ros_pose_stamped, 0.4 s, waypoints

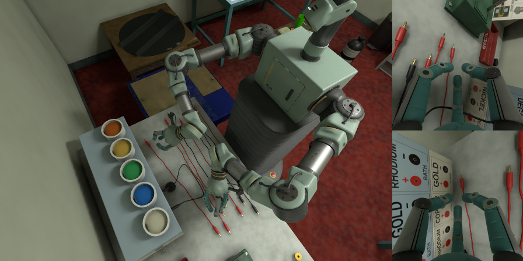R 588 -160 888, 55 -46 -70, -52 47 -72, 20, tips 0 -18 147, 16 9 147, -15 9 146. L 528 236 890, 39 60 -70, 37 59 72, 20, tips 0 18 146, 15 -9 147, -16 -9 147. Base. Camera 678 296 1788, -26 -40 -88, -86 51 2
right_pose: {position: {x: 0.5883, y: -0.1598, z: 0.8876}, orientation: {x: -0.378, y: 0.839, z: -0.351, w: 0.170}}
right_gripper: {position: 0.0202}
right_thumb: {thumb_x: 0.0000, thumb_y: -0.0179, thumb_z: 0.1467}
right_index: {index_x: 0.0161, index_y: 0.0089, index_z: 0.1466}
right_middle: {middle_x: -0.0152, middle_y: 0.0094, middle_z: 0.1464}
left_pose: {position: {x: 0.5281, y: 0.2358, z: 0.8896}, orientation: {x: 0.258, y: 0.884, z: 0.372, w: 0.112}}
left_gripper: {position: 0.0197}
left_thumb: {thumb_x: 0.0000, thumb_y: 0.0177, thumb_z: 0.1464}
left_index: {index_x: 0.0154, index_y: -0.0087, index_z: 0.1468}
left_middle: {middle_x: -0.0156, middle_y: -0.0094, middle_z: 0.1467}
base: {forward: 0.0000, left: 0.0000, turn_left: 0.000}

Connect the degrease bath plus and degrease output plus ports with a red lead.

right_pose: {position: {x: 0.5914, y: -0.1646, z: 0.8840}, orientation: {x: -0.363, y: 0.850, z: -0.351, w: 0.152}}
right_gripper: {position: 0.0209}
right_thumb: {thumb_x: 0.0000, thumb_y: -0.0180, thumb_z: 0.1467}
right_index: {index_x: 0.0155, index_y: 0.0093, index_z: 0.1470}
right_middle: {middle_x: -0.0151, middle_y: 0.0094, middle_z: 0.1465}
left_pose: {position: {x: 0.5290, y: 0.2384, z: 0.8849}, orientation: {x: 0.236, y: 0.893, z: 0.370, w: 0.098}}
left_gripper: {position: 0.0203}
left_thumb: {thumb_x: 0.0000, thumb_y: 0.0174, thumb_z: 0.1469}
left_index: {index_x: 0.0155, index_y: -0.0090, index_z: 0.1467}
left_middle: {middle_x: -0.0157, middle_y: -0.0088, middle_z: 0.1464}
base: {forward: -0.0001, left: 0.0007, turn_left: 0.000}
